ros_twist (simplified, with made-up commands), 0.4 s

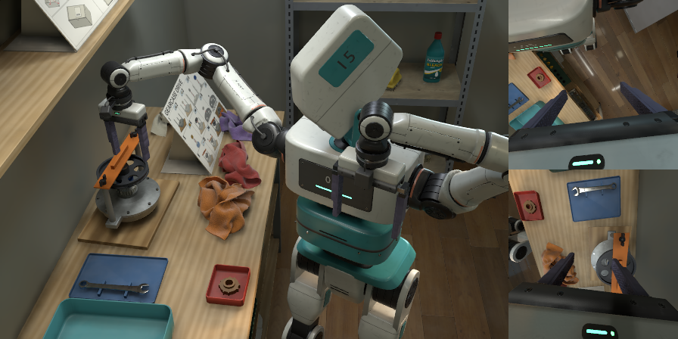R 226 -623 328, 0 0 -100, 20 -98 0, 90. L 271 139 447, 0 0 -100, 0 100 0, 128. Base. Camera 1190 489 1330, -65 -46 -61, -55 84 -4

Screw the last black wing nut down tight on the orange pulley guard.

finished: true
